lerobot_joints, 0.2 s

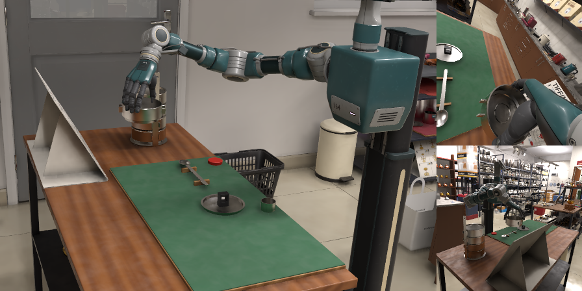R joints 60 62 -38 78 96 -80 -40, 583 -361 216, 3 3 -100, 66 75 4, 96, tips 15 -18 120, 21 115 120, 4 115 121, -13 112 118, -28 104 103. Torso joints 654. Base. Camera 1129 1318 737, -41 -85 -34, -91 41 5
{"j1.pos": 60.1, "j2.pos": 62.5, "j3.pos": -38.2, "j4.pos": 77.8, "j5.pos": 96.2, "j6.pos": -80.3, "j7.pos": -40.3, "grip.pos": 100, "thumb_x.pos": 15.2, "thumb_y.pos": -18.5, "thumb_z.pos": 119.6, "index_x.pos": 21.3, "index_y.pos": 114.5, "index_z.pos": 119.6, "middle_x.pos": 3.8, "middle_y.pos": 114.6, "middle_z.pos": 121.5, "ring_x.pos": -12.9, "ring_y.pos": 112.0, "ring_z.pos": 118.3, "little_x.pos": -28.3, "little_y.pos": 103.9, "little_z.pos": 102.5, "t1.pos": 654.5, "forward.pos": 0.0, "left.pos": 0.0, "turn_left.pos": 0.0}

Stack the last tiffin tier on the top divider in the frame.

{"j1.pos": 63.1, "j2.pos": 66.5, "j3.pos": -36.5, "j4.pos": 79.4, "j5.pos": 94.5, "j6.pos": -82.2, "j7.pos": -31.9, "grip.pos": 100, "thumb_x.pos": 12.6, "thumb_y.pos": 6.5, "thumb_z.pos": 124.6, "index_x.pos": 20.3, "index_y.pos": 97.5, "index_z.pos": 125.2, "middle_x.pos": 4.1, "middle_y.pos": 99.8, "middle_z.pos": 124.5, "ring_x.pos": -11.9, "ring_y.pos": 107.0, "ring_z.pos": 120.4, "little_x.pos": -28.3, "little_y.pos": 104.0, "little_z.pos": 102.7, "t1.pos": 654.6, "forward.pos": 0.0, "left.pos": -0.1, "turn_left.pos": 0.0}
